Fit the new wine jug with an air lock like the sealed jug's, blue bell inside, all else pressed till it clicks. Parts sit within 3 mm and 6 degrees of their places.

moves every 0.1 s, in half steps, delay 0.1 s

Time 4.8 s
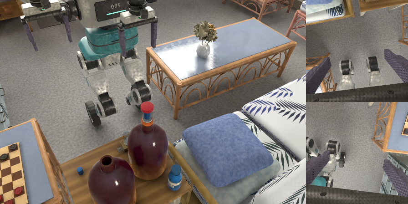C545 R398641468500600500412500452128e335587506 L486651472500600500412500452128e531596531

hold
B504500505
B515500517
B529501533
R504502495 B541502548
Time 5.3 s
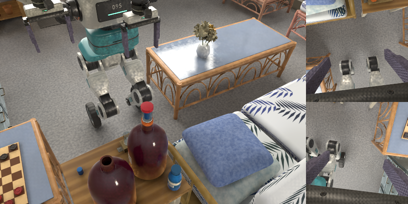C545 R407641461500600500415500448128e341588495 L494650469500600500415500448128e536596530

L504502499 B551503559
R503500499 B556503565
B558503567
B556503564
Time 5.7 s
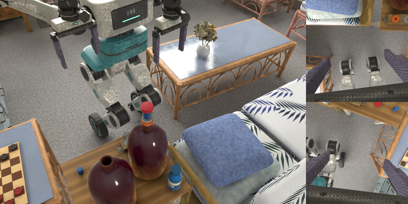C545 R448642434500600500428500430128e372587458 L531651461500600500428500430128e555596530

B550503557
B540502547
B527501533
B513501517
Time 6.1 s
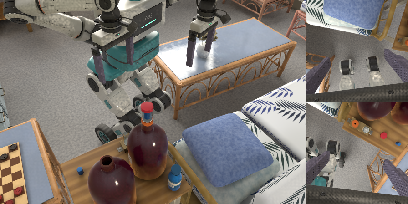C545 R473642423499600500437500422128e399587434 L552651461500600500438500422128e570596533

R495498502
L496498499
hold
hold
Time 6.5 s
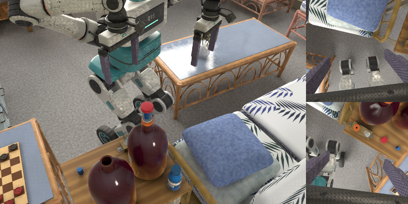C545 R473641423500600500438500422128e400587433 L552650461500600500438500422128e571596533

hold
hold
R500502500
R503512499
R508528496500504500500
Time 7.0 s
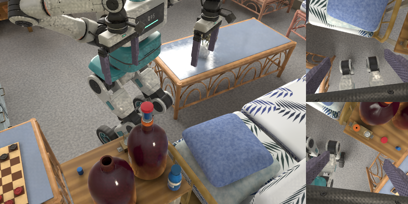C545 R474642423500600500438500422128e400588433 L553650461500600500438500421128e571596533

R514556490499510497500
R518580485497516497460
R521594484495524496460
R523600483494528493460e510508484
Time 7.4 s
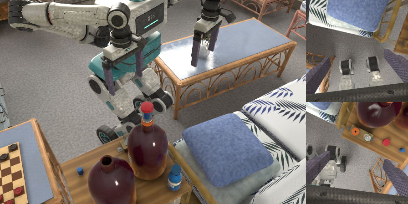C545 R478659420501600498429499430128e402591429 L553650461500600500438500421128e571596533

R526602482494530493500
R528602482492532493460
R529602485491532495465
R528600487491532495500
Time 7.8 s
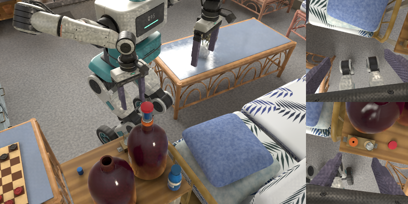C545 R483682417504600492414499449054e410590424 L553650461500600500438500421128e571596533

R526600486491532495500
R523602489491530495500
R518598496493526495500e580516463
R511588500495520496500e559536460
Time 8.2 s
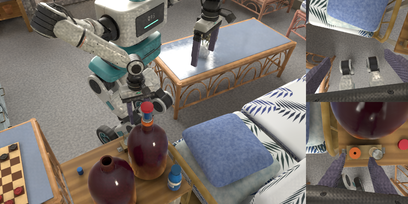C545 R488704415504599485405499470054e428590417 L553651461500600500438500421128e571596533

R503564499497514497500e536534471
R498538499497508497500e521520484
R498516499e508506495
Re501502498
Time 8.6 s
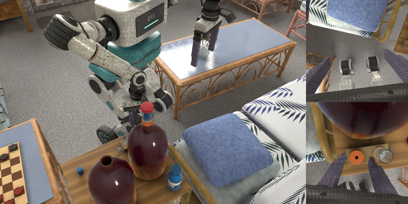C545 R488714415504598483403500476054e434595412 L553650461500600500438500422128e571596533

hold
hold
R500510500
R500522500
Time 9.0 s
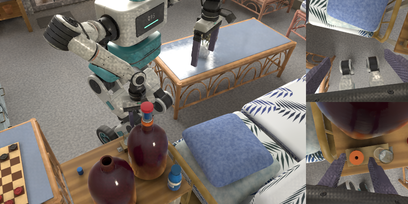C545 R488715415504598483403500476054e434595412 L553651461500600500438500421128e571596533

R500536500
R502546501
R501540503
R500526500
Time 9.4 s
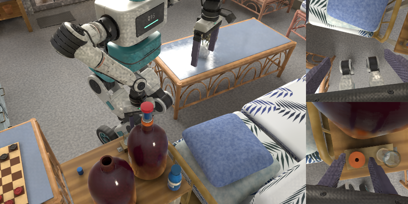C545 R488724415504598483403500476054e440600409 L553651461500600500438500421128e571596533

R500512500500500500500
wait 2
R500500500500500500460
R500500500500500500460
R500500500500500500460
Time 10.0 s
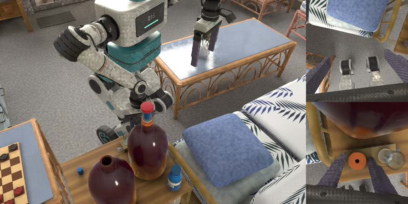C545 R488725415504598483403500476054e441602408 L553650461500600500438500421128e571596533

hold
R500500500500500500460
R500500500500500500490
R500500500500500500490
R500500500500500500490
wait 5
R500488500
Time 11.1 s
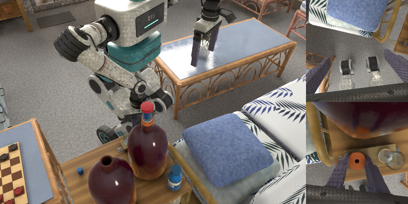C545 R488725415504598483403500476038e441602408 L553651461500600500438500421128e571596533

R500470500
R499446504
R500426506
R499410508
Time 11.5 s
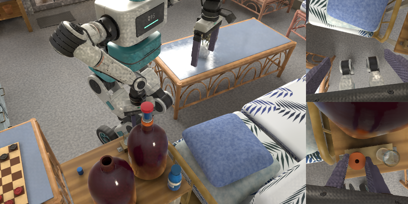C545 R488714416505598483403501476038e434595412 L553651461500600500438500421128e571596533

R496402505
R494400500
R490400492
R484402479
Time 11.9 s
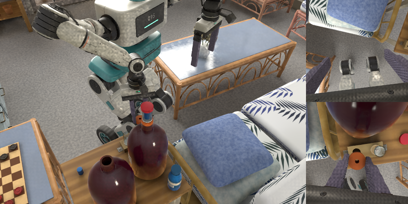C545 R487695416505598483403501476038e419588421 L553651461500600500438500421128e571596533

R479406469
R477412458
R473418445
R470424436
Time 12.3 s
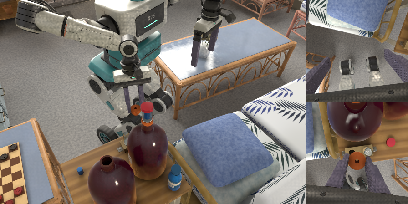C545 R482672407505599484403501476038e406590426 L553651461500600500438500421128e571596533

R470432430499502502500
R469440423499506502500
R469446416497510501500
R468452412497514501500
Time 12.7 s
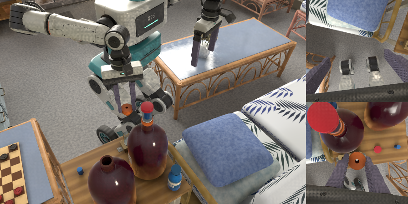C545 R475658390504599484402501480038e402592427 L553651461500600500438500421128e571596533

R469460410497516501500e518488498
R470466408497518501500
R473470405497518501500
R476478402497516501500
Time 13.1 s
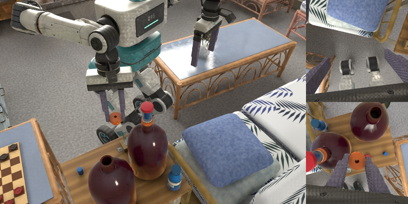C545 R470651373502599483400500491038e407590425 L553650461500600500438500421128e571596533

R481484401497516501500
R488492406497512501500
R496502418497508501500
R505508440
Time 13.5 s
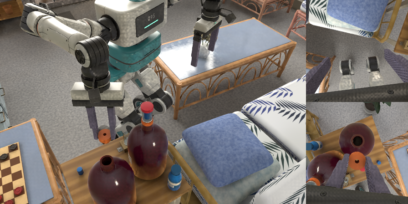C545 R466648352500599484400500501038e419590419 L553650461500600500438500421128e571596533

R509508465
R506504485498500499500
R504502495
hold
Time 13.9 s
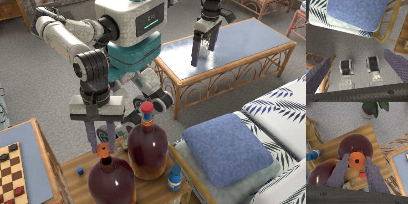C545 R467649345499598483400500502038e423591417 L553650461500600500438500421128e571596533

hold
R500508500
R500518500
R500532500
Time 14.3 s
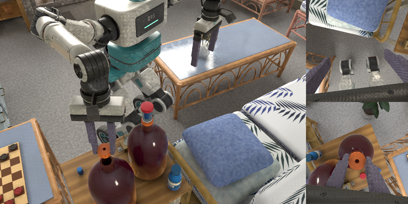C545 R467650345499598483400500502038e423592417 L553650461500600500438500421128e571596533

R499538502
R497532501
R498520499
hold
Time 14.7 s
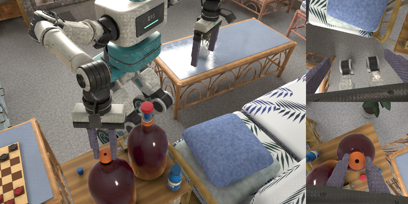C545 R467658345499598483400500502038e421594416 L553650461500600500438500421128e571596533

hold
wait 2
R500502500
hold
R500502500
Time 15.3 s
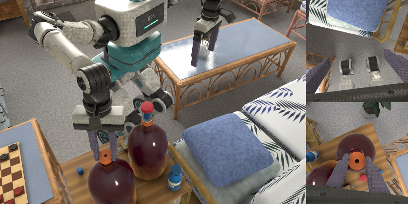C545 R467658345499598483400500502038e421594416 L553651461500600500438500421128e571596533

R501504498
R500506500
R500506500
R500510500
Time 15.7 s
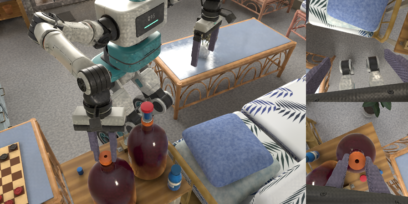C545 R467659345499598482400500502038e420594416 L553650461500600500438500421128e571596533

R500516500
R500520500
R501520498
R500520500
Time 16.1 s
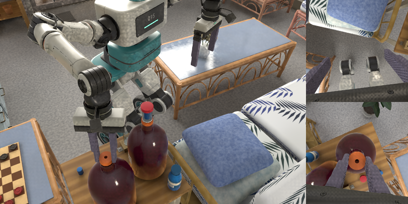C545 R467660345499598482400500502038e420595416 L553650461500600500438500422128e571596533

hold
hold
R497524501504500499500
R495530502506500500500
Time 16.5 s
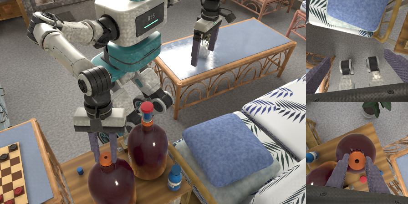C545 R467661345499598482400500502038e420595416 L553650461500600500438500421128e571596533

R494536504508502503500
R491538507509502503500
R488546509
R486552510511500504500
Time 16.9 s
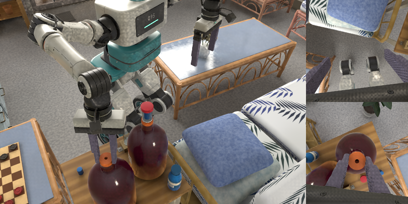C545 R467662345500599483400500503037e420595415 L553650461500600500438500421128e571596533

hold
hold
R486552510
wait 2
R488546509
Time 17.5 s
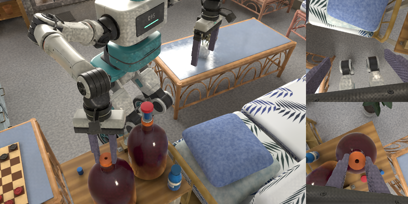C545 R467662345500599483400501503037e420596415 L553650462500600500438500421128e571596533

R489538507509498505500
R492522505505498504500
R497508503501498503500
R497498501499498502500
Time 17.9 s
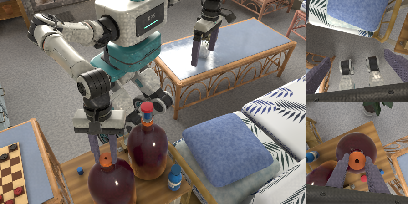C545 R467662345500599483400500503037e420595415 L553651461500600500438500421128e571596533

R500492500
hold
hold
R500492500497500501519
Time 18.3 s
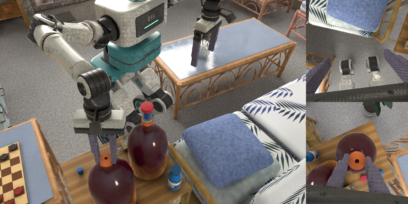C545 R467662345500599484400500502037e420595415 L553650461500600500438500421128e571596533

hold
hold
hold
hold
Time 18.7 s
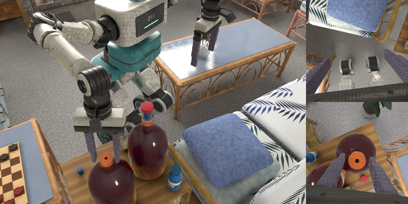C545 R467660345500598482400500502056e420594416 L553650461500600500438500422128e571596533

hold
hold
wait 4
R497502501
hold
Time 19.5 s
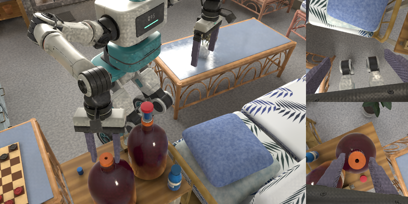C545 R467661345499598483400500502056e420595416 L553650461500600500438500421128e571596533

R500500500
hold
R500498500
R501492509
R502484524500498500500
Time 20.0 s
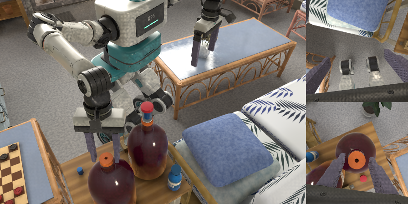C545 R467660346499598483400500502056e419594416 L553650461500600500438500421128e571596533

R500486553500492500500
R496496580500484500500
R495512594500478500500
R493526600502474501500
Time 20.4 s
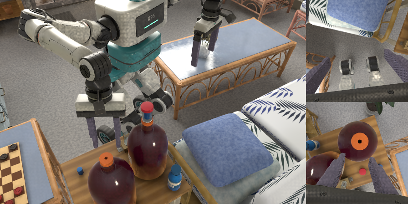C545 R466659362501598482400500491056e407595422 L553650461500600500438500421128e571596533

R493540600502470501500e433532526
R496550599502466501500e440534525
R497558595502466501500e449532522
R500564587502466501500e460524522
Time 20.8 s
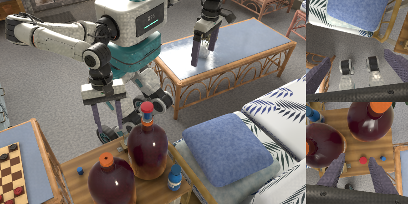C545 R465670383506598482406499467056e393602427 L553650461500600500438500422128e571596533

R502570582504466501500e472516518
R507576575504466501500e483512511
R513584562502468501500
R519590552502470501500
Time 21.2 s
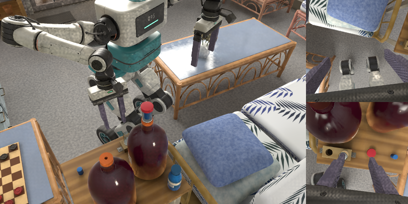C545 R467689401510598485419499442056e390605429 L553650461500600500438500421128e571596533

R527590536503474499500
R532582522501478498500
R525560513500486500500
R517534506
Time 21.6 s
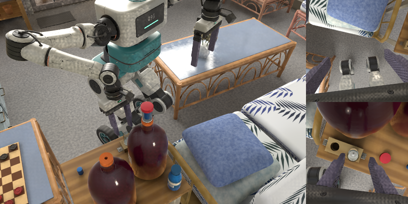C545 R473705406512599488428500431056e393615421 L553650461500600500438500421128e571596533

R508514501
R502504501
hold
hold
hold
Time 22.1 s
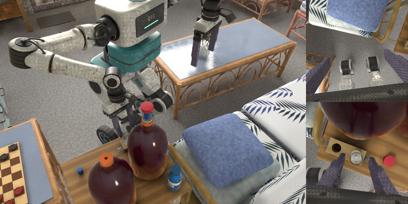C545 R474706406512599487427500431056e394618420 L553650461500600500438500421128e571596533

hold
hold
R500498500
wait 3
R500514500
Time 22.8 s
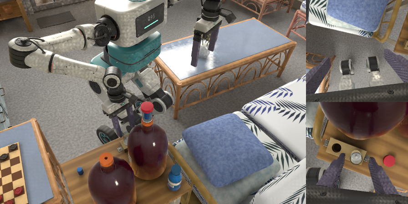C545 R474706406512599487427500431056e394618420 L553651461500600500438500421128e571596533

R500530500
R500550500
R500560500
R502552501
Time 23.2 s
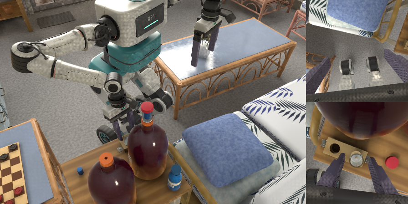C545 R474717406512599488427500431056e395623417 L553651461500600500438500421128e571596533

R500536500
R500518500
hold
hold
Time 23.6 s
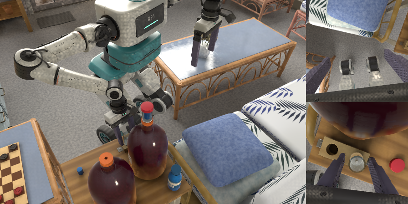C545 R474720406512599488427500431056e396627416 L553650461500600500438500421128e571596533

R500498500500500500460
R500500500500500500460
R501500498500498500460
hold
R500500500500500500460
R500500500500502500490
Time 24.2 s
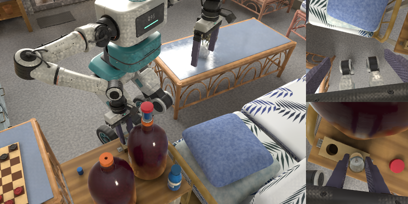C545 R474720406512599488428500431034e396627416 L553650461500600500438500421128e571596533

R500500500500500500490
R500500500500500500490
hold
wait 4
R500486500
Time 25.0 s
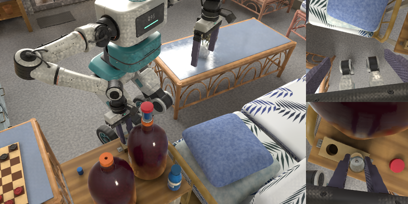C545 R474720406512599488428500431033e396627416 L553650461500600500438500421128e571596533

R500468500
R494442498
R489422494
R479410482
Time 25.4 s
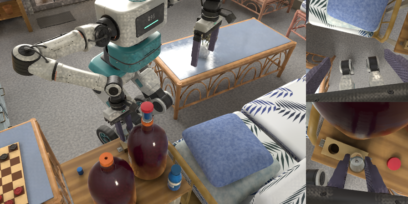C545 R473711406512598487428500431034e394617420 L553651461500600500438500421128e571596533

R469408469500504500500
R466408458500514500500
R469410452500522500500
R474412448500526500500
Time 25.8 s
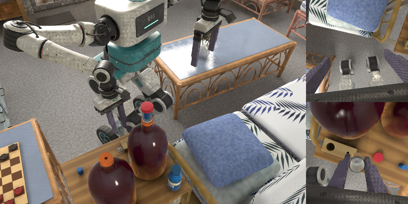C545 R467690398511598486423500436033e390604430 L553650461500600500438500421128e571596533

R480412444500528500500
R488412440500530500500
R493414438499532502500
R500416436499534502500
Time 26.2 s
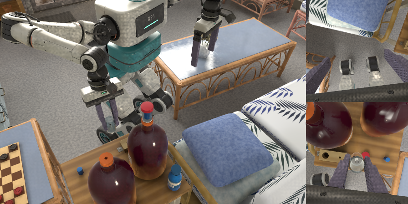C545 R463668384507598484409500458033e392601430 L553650461500600500438500421128e571596533

R505418434500534500500e547460483
R510422431500532500500
R514424426498532499500
R518430421498530499500
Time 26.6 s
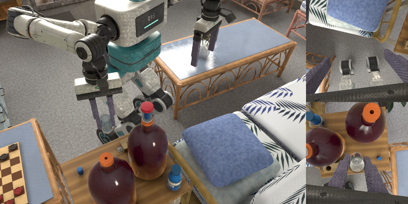C545 R465652371503599484402500479033e405591426 L553650461500600500438500421128e571596533

R518440417498528499500
R511462412498524499500
R504482414498518499500
R496498435497512501500
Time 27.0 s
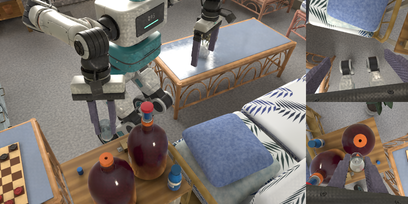C545 R468641352500599484400500499033e423587420 L553651461500600500438500421128e571596533

R491506461
R492504480
hold
hold
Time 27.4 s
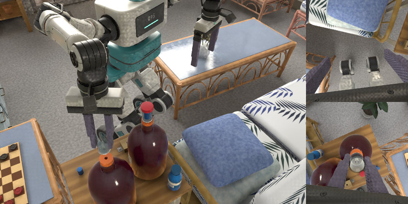C545 R467642345499599483400500502033e427588418 L553650461500600500438500421128e571596533

hold
R500512500
R500524500
R500526500
